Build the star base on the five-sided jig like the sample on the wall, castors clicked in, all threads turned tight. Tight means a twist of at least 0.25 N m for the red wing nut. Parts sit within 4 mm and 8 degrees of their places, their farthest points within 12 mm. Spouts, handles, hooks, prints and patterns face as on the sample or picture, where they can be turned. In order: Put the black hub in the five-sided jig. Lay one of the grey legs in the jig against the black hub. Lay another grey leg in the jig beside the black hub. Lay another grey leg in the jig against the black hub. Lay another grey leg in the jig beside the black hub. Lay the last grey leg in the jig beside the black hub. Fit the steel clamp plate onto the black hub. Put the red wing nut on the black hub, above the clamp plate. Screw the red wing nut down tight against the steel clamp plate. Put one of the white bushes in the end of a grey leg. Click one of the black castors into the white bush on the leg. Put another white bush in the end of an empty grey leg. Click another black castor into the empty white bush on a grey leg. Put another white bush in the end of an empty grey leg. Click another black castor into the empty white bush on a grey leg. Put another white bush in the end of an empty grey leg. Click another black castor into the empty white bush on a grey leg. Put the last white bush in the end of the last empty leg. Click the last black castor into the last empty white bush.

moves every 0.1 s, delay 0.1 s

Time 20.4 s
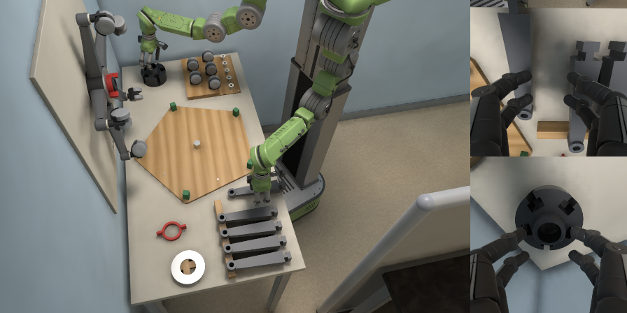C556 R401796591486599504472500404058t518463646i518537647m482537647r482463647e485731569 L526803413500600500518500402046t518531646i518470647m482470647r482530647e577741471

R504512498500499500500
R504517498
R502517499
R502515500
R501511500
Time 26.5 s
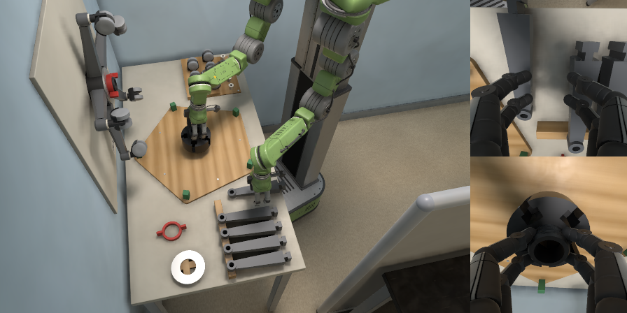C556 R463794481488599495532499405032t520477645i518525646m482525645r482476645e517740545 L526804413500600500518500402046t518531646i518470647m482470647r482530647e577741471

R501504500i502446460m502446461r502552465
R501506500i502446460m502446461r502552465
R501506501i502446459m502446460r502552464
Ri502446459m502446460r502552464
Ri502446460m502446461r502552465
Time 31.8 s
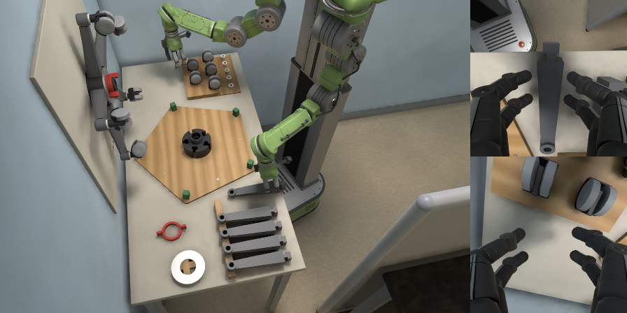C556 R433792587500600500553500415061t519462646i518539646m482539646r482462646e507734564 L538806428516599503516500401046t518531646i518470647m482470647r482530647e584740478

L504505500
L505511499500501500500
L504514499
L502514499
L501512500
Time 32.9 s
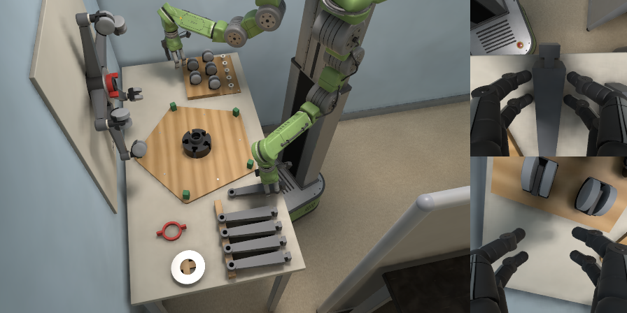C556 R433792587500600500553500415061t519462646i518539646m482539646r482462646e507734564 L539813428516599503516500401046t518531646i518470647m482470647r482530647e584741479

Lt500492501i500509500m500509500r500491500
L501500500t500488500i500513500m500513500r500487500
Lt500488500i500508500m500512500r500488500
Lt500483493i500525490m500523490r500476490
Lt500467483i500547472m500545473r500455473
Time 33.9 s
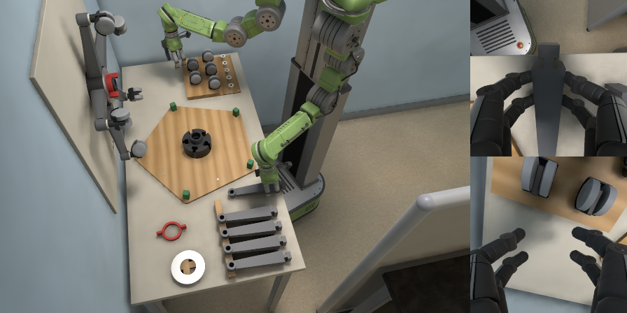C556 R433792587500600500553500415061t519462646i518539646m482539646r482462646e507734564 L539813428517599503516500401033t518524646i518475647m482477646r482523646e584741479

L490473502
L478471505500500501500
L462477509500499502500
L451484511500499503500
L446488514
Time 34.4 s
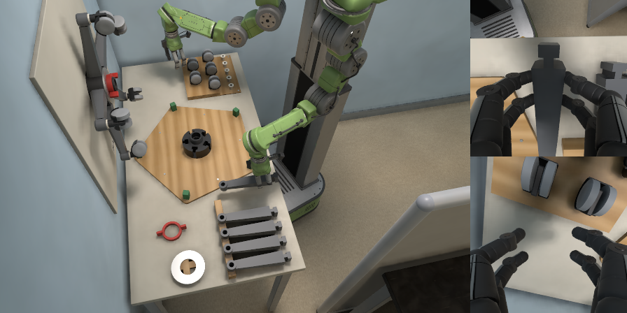C556 R433792587500600500553500415061t519462646i518539646m482539646r482462646e507734564 L528801430515599502516500401033t518524646i518475647m482477646r482523646e582740476

L445488515500500503500
L445488517500499503500
L446488518500499504500
L447488519500499504500
L447488520
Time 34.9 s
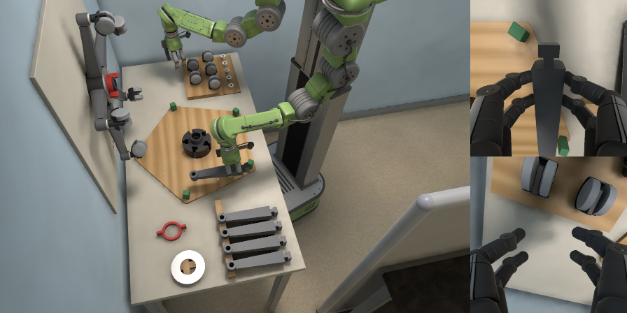C556 R433792587500600500553500415061t519462646i518539646m482539646r482462646e507734564 L497795439511599502517500402033t518524646i518475647m482477646r482523646e562739466

L447488521500499504500
L448488523500499504500
L450488524500499504500
L450487525500500504500
L450487528500500504500t500459475
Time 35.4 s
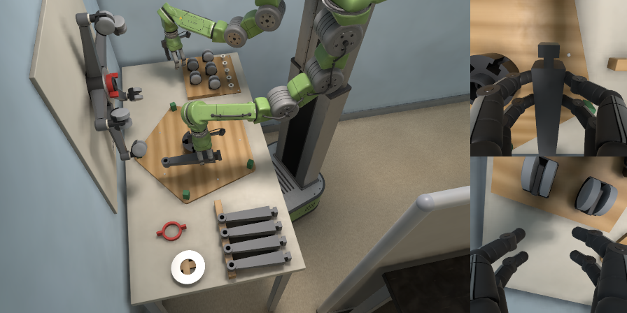C556 R433792587500600500553500415061t519462646i518539646m482539646r482462646e507734564 L472790450507600501519500402033t518524646i518475647m482477646r482523646e545735465

L451488529499499504500
L452492531499499504500
L455498531500499504500
L462508528500499504500
L472516522500500504500
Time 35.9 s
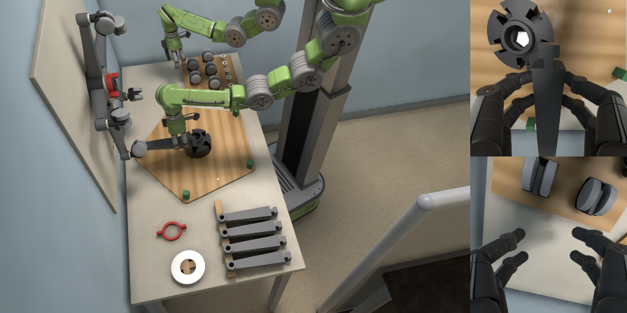C556 R433792587500600500553500415061t519462646i518539646m482539646r482462646e507734564 L448787466503600500520500402033t519524646i518475647m482477646r482523646e525726469

L484519513500500503500
L492515506
L498508501
L501502500
hold
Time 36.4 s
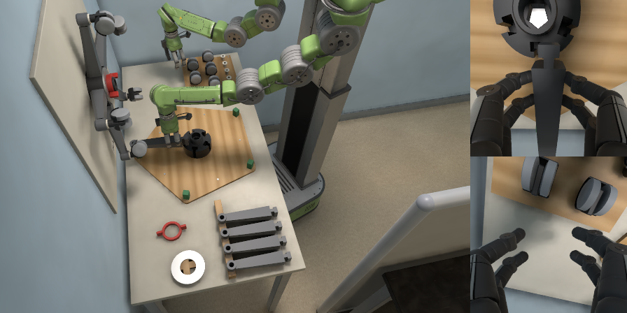C556 R433792587500600500553500415061t519462646i518539646m482539646r482462646e507734564 L441795471501600500520500402033t519524646i518475647m482477646r482523646e517721472

hold
L499500506500500502500
L498500512500501503500
L499500512
L500500508
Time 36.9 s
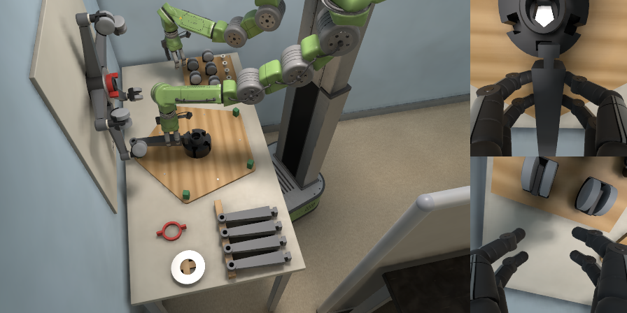C556 R433792587500600500553500415061t519462646i518539646m482539646r482462646e507734564 L440795474499600500519500402033t519524646i518475647m482477646r482523646e518722473

L501501504
L501502501
L502505499
L502508499500500501500
L502506500
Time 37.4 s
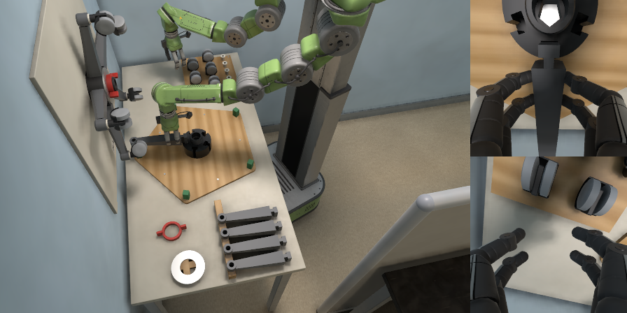C556 R433792587500600500553500415061t519462646i518539646m482539646r482462646e507734564 L440798475498600500519500402033t519524646i518475646m482477646r482523646e517722474

hold
hold
L502508500500500502500
L503515499499500503500
L503520499499500503500
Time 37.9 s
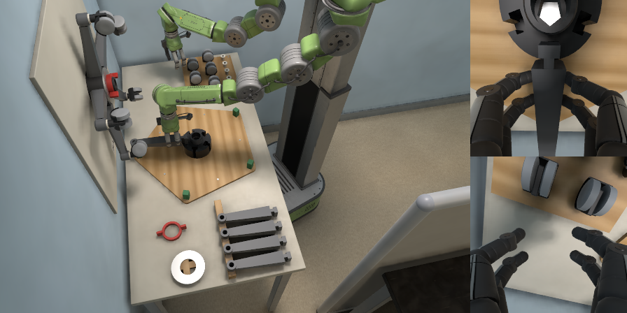C556 R433792587500600500553500415061t519462646i518539646m482539646r482462646e507734564 L440801475497600500519500402033t519524645i518475646m482477646r482523646e517722474

L503520500
L502517500500500502500
L503515500
L503511499500500503500t500459477m500555457
L503508499
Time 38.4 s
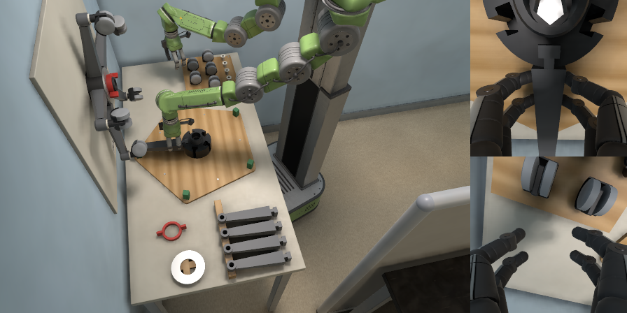C556 R433792587500600500553500415061t519462646i518539646m482539646r482462646e507734564 L440808475495600500519501402033t519524645i518475646m482477646r482523646e517722474

L502502499500500500500
L501498499500500497500
hold
L500498500
L501498500500500501500
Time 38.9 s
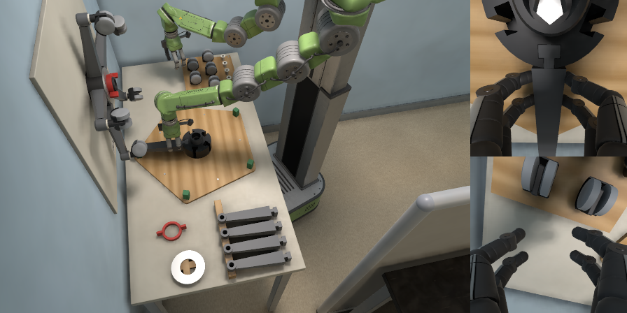C556 R433792587500600500553500415061t519462646i518539646m482539646r482462646e507734564 L440808475498600500519500402033t519524645i518475646m482477646r482523646e514719474

hold
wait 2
L501498500
L501499500t500477491i500535484m500534484r500467484
Lt500499500i500501500m500501500r500499500
Lt500501500i500499500m500499500r500501500
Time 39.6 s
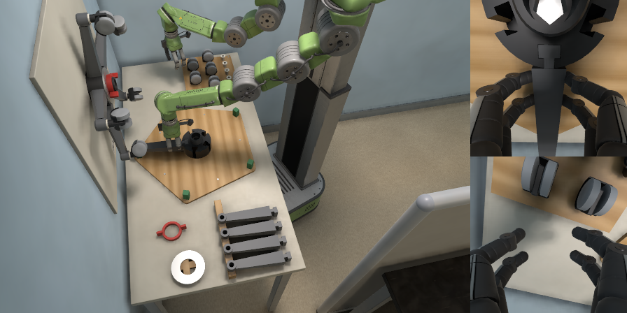C556 R433792587500600500553500415061t519462646i518539646m482539646r482462646e507734564 L439808475498600500519500402034t519525646i518475646m482477647r482524646e514719474

Lt500501500i500499500m500499500
L502494500t500501500i500499500m500499500r500501500
L502485500t500502500i500499500m500499500r500501500
L506476496t500507500i500494500m500492500r500508500
L514471489t500507500i500495500m500493500r500508500
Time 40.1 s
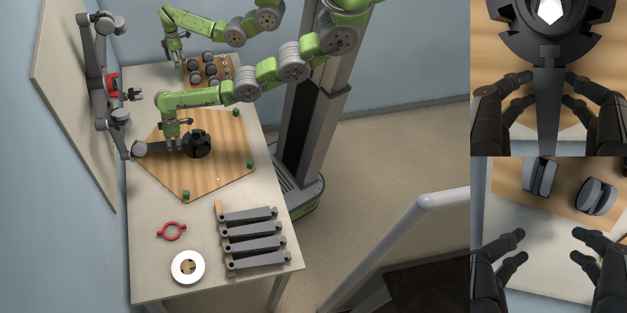C556 R433792587500600500553500415061t519462646i518539646m482539646r482462646e507734564 L439804475497600500519500402041t519529646i518472647m482473647r482527647e517722474

L526472479t500503501r500505500
L536477471
L542487465t500499500
L543495463
L544501463500500498500
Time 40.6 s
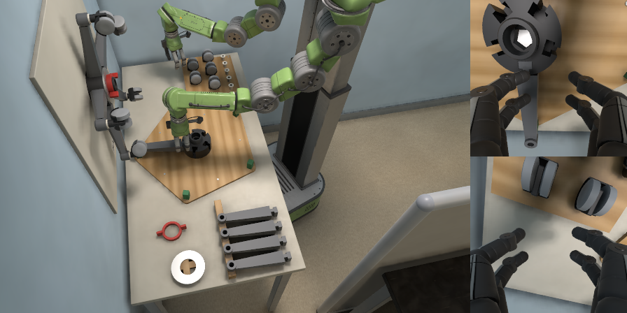C556 R433792587500600500553500415061t519462646i518539646m482539646r482462646e507734564 L452793465497600500519501402050t519533647i518467647m482467647r482533647e532731470

L544503463
L544505463
L544506462
L545507462
L545507462
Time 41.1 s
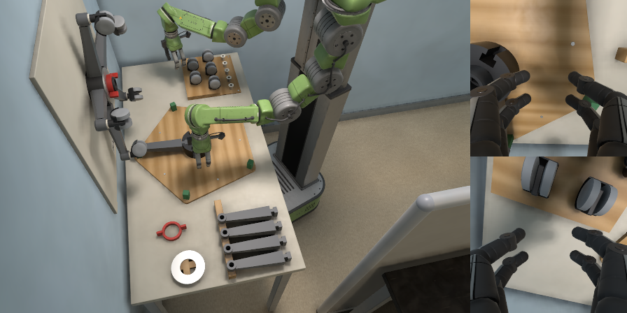C556 R433792587500600500553500415061t519462646i518539646m482539646r482462646e507734564 L476795444498600500519501402050t519533646i518467647m482467647r482533647e553739465

L544506463
L543506464
L543506464
L544507464
L543506464499499499500
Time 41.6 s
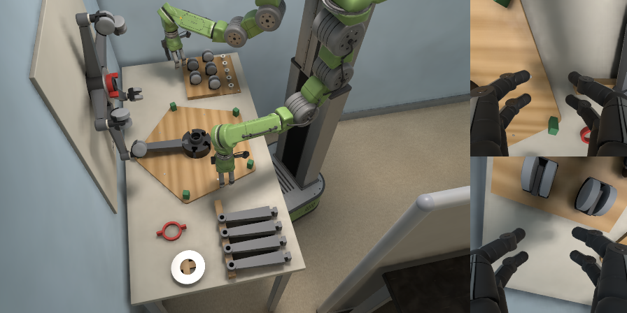C556 R433792587500600500553500415061t519462646i518539646m482539646r482462646e507734564 L498798426498600501519501402050t519533646i518467647m482467647r482533647e566742465

L543506463
L543506463
L543507464
L540507466
L535508471
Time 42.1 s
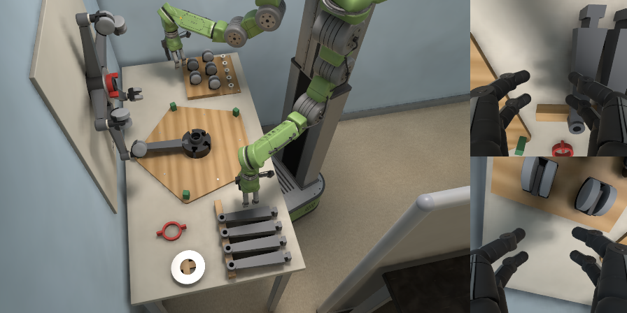C556 R433792587500600500553500415061t519462646i518539646m482539646r482462646e507734564 L517801409498600500520501402050t519533646i518467647m482467647r482533647e571742465

L527508477
L519506484
L511503491
hold
L502500500
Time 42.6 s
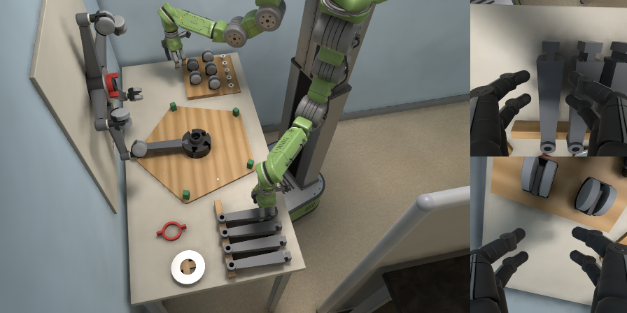C556 R433792587500600500553500415061t519462646i518539646m482539646r482462646e507734564 L530805398498600500520500402050t519533646i518467647m482467647r482533647e572742463

hold
L501500500
L501502500t500498500i500503499m500504499r500496499
L500507502500500499500t500490498i500515496m500516496r500485496
L500511503t500497499i500504499m500504499r500496499
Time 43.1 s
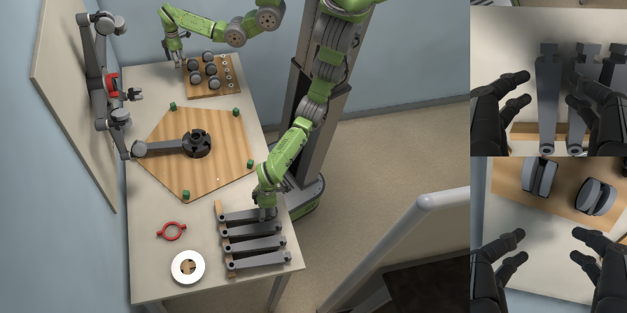C556 R433792587500600500553500415061t519462646i518539646m482539646r482462646e507734564 L530805398499600500520500402047t519532646i518469646m482469646r482531646e572743463

L500513502500500499500t500501501i500497501m500497501r500503501
L500512502i500493502
L499510504t500502501
L500507505
hold
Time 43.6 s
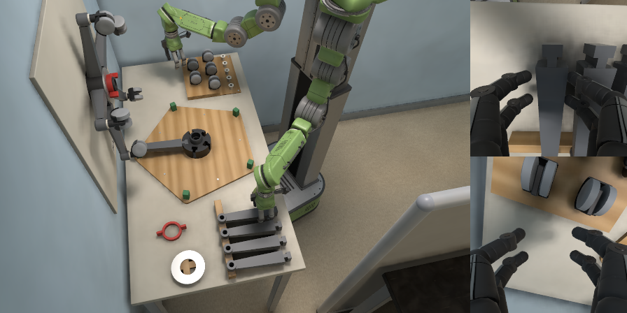C556 R433792587500600500553500415061t519462646i518539646m482539646r482462646e507734564 L529811400500600500520500402046t519531647i518470646m482470647r482531647e572743463

hold
hold
Lt500497500i500502500m500503500r500497500
L501500500t500491500i500508500m500509500r500492500
Lt500488500i500511500m500512500r500488500
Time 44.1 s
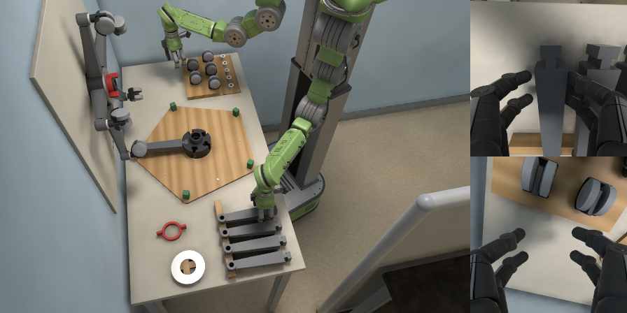C556 R433792587500600500553500415061t519462646i518539646m482539646r482462646e507734564 L530812400500600500520500402043t519530647i518470646m482471647r482530647e572744464

Lt500501500i500511500m500512500r500488500
Lt500491497i500514496m500511496r500488496
L501500501t500473488i500538482m500535482r500464482
Lt500458476i500553464m500550464r500446463
L500498500t500455472i500556457m500554458r500443457
